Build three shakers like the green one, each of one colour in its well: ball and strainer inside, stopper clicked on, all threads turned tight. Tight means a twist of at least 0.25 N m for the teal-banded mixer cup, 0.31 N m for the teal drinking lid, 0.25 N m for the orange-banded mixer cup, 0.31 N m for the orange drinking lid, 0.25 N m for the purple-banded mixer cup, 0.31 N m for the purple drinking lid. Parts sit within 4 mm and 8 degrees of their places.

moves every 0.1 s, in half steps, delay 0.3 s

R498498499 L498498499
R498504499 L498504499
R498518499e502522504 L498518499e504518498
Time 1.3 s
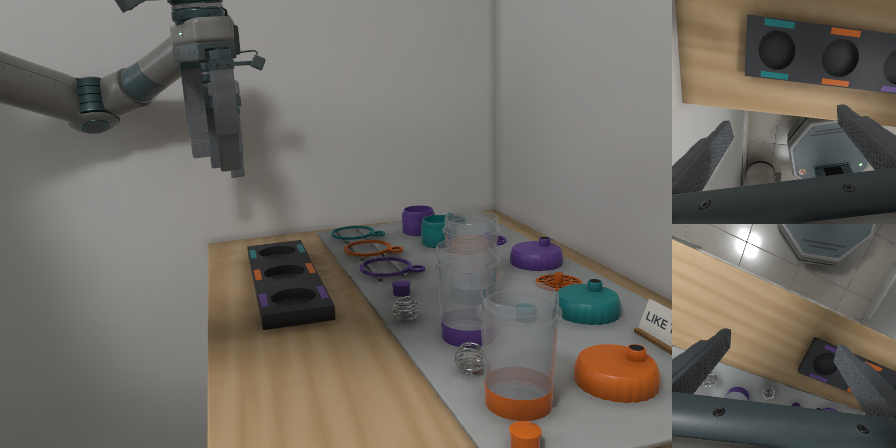C515 R462531456500600500458500591128e473448373 L448553563500600500542500409128e374517593

R498536499e502540504 L497536498e501538498
R497552500e502554504 L496552499e501552498
R497558500e502560504 L497558500e501556498
R497554500e500558503 L497554500e504556498
R497540498e500548500 L498540499e506546499
hold
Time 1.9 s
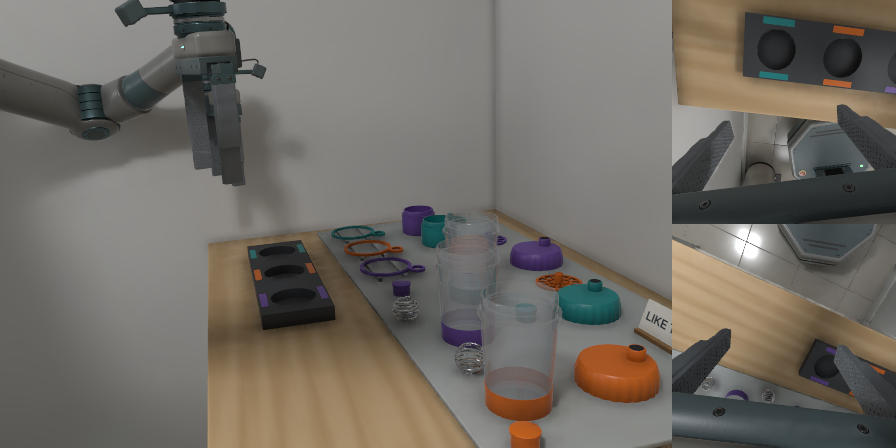C515 R462536456500600500457500591128e473453374 L447558563500600500542500409128e374522593

hold
hold
hold
hold
hold
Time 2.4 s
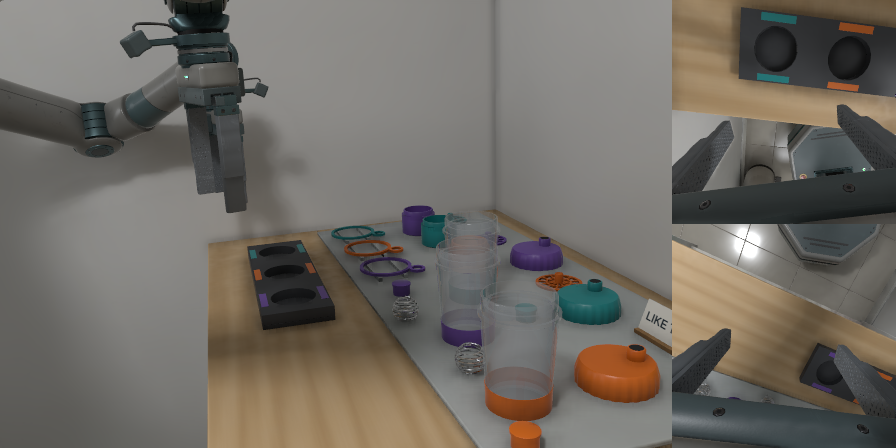C515 R462544456500600500457500591128e473461373 L448566563500600500542500409128e375530593

R502494481500512500500
R508486458500528500500
R517472419500552500500
R526460386500572500500e456496380
R531450362500586500500e441500361
R534448352500594500500e429504356
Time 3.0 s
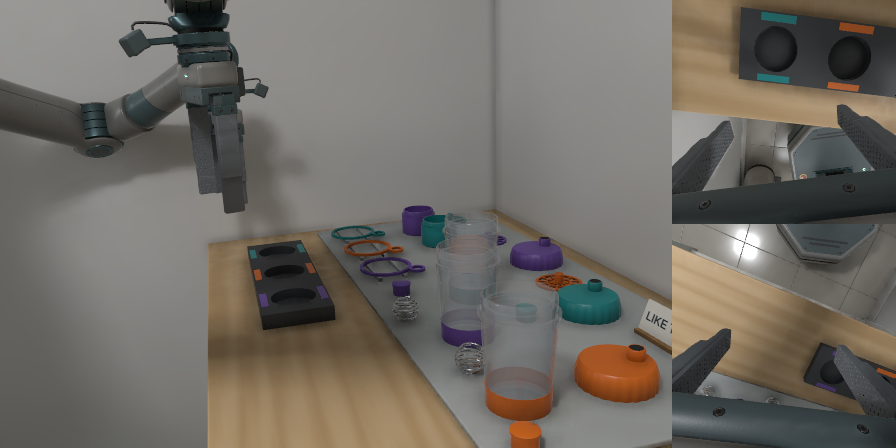C515 R462543454500600500463500593128e472461370 L448566563500600500542500409128e375530593

R534448352500596500500
R532450358498592499500
R525458383498576499500
R518470415497556500500
R510482452497534500500
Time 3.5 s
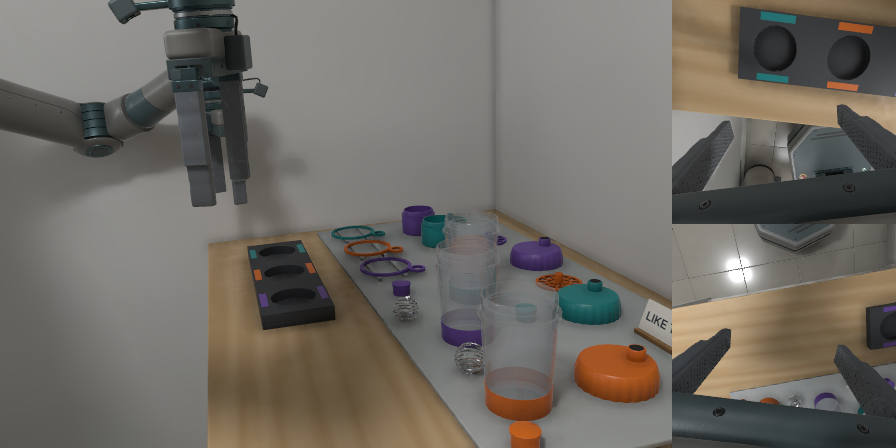C515 R469534427500600501521499598128e459462342 L448566563500600500542500409128e374530593

R504490478
hold
hold
hold
hold
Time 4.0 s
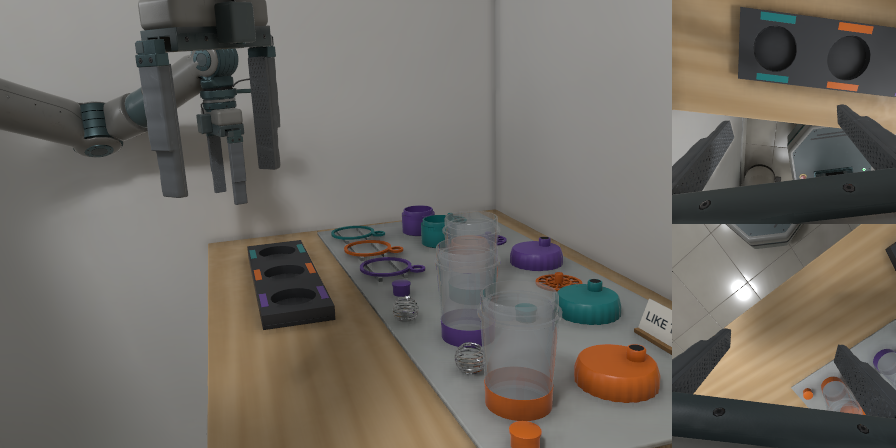C515 R473529410500600500557500582128e450466328 L448566563500600500543500409128e375530593

hold
hold
R494496501
hold
hold
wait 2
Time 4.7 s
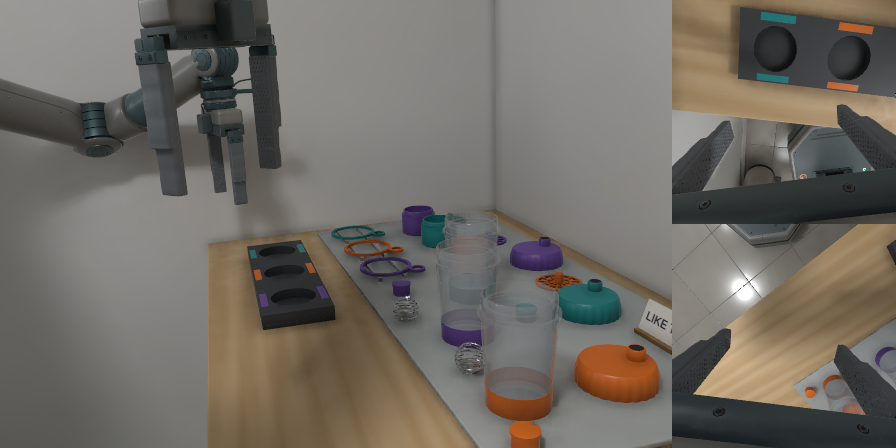C515 R473528410500600500557500582128e450466328 L448566563500600500542500409128e375530593

L498500499
L505506494501504496500
L516520479500508490500
L532534462501516483500
L547548443501524473500
L559558421500532464500
L567562398499540456500e492554474
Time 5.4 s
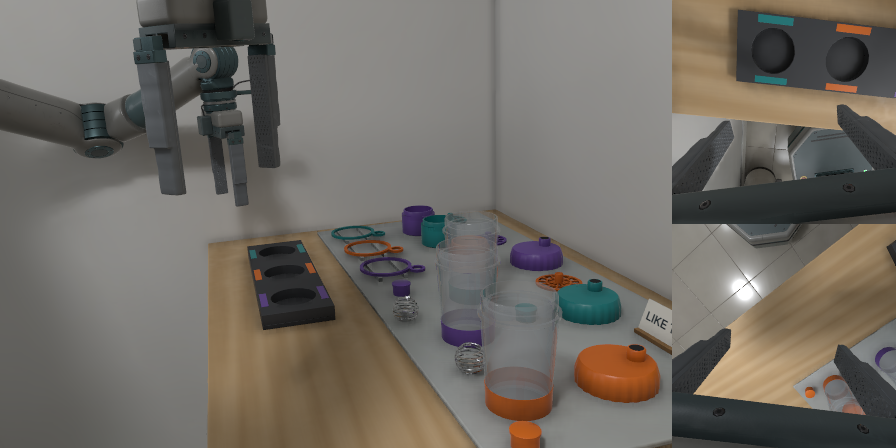C515 R473528410500600500557500582128e450466328 L449568561503600500540499408128e375532592

L570560374499548449500e491560470
L567550352499554443500e486566466
L557538332497558439500e484570462
L547518316495560435500e479572458
L530498308493560434500e476570459
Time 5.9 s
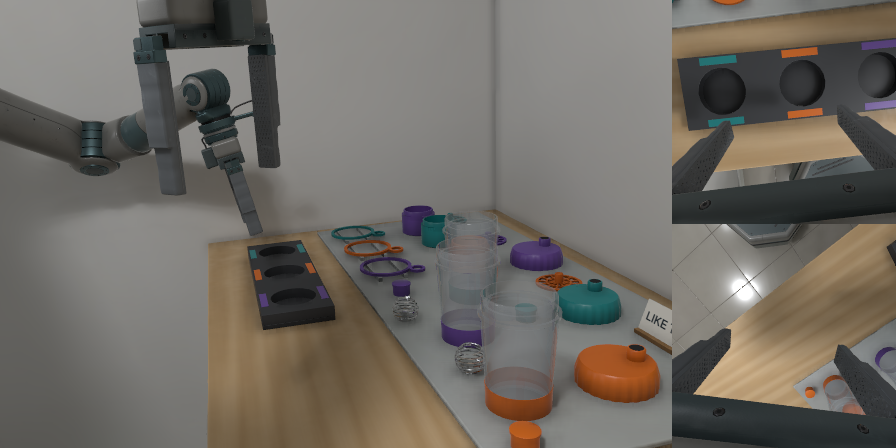C515 R473528410500600500557500582128e450466328 L461579544526597497517492402128e374541587

L510480308492558435500
L494466315489554439500
L480456333490548444500
L472454360490540451500
L472456390489532461500
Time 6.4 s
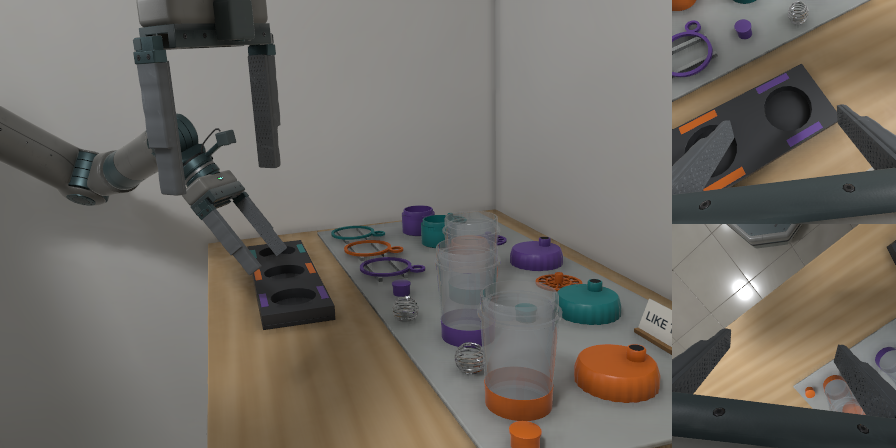C515 R473528410500600500557500582128e450466328 L470583503561574473468492406128e369557577

L476466423491522473500
L483478457495514484500
L490490480
hold
hold
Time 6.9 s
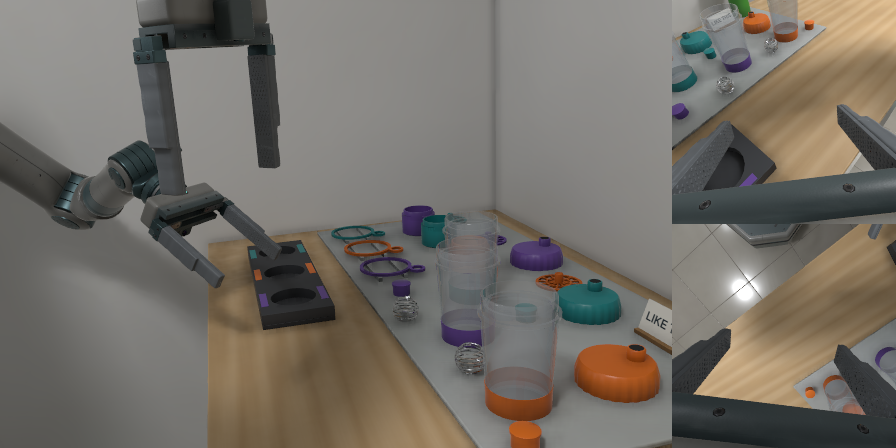C515 R473528410500600500557500582128e450466328 L465575478571552452444499417128e365565572

hold
hold
hold
L496496502
L495496504
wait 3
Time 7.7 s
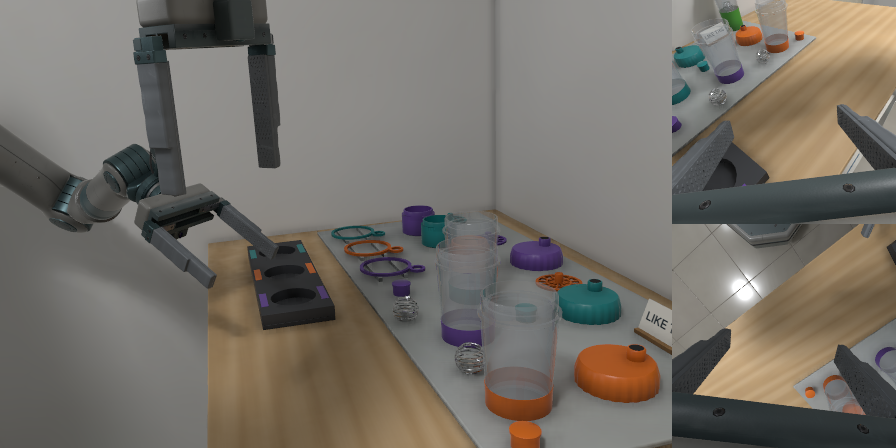C515 R473528410500600500557500582128e450466328 L465574477571550450442500418128e365565572

hold
B501499506
B503497516
B505494528
B507492538
B509491548
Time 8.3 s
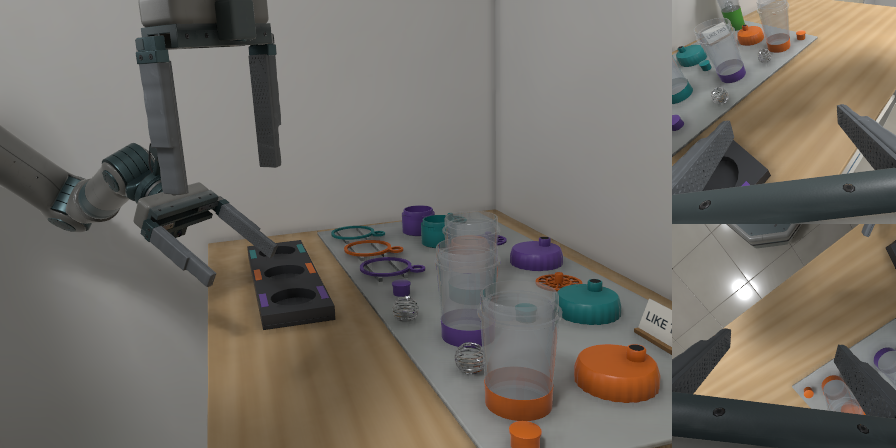C515 R473528411500600500556500583128e451466329 L464574478571550451444500417128e364565573

B510490556
B511488563
B513487569
B514486574
B514486576
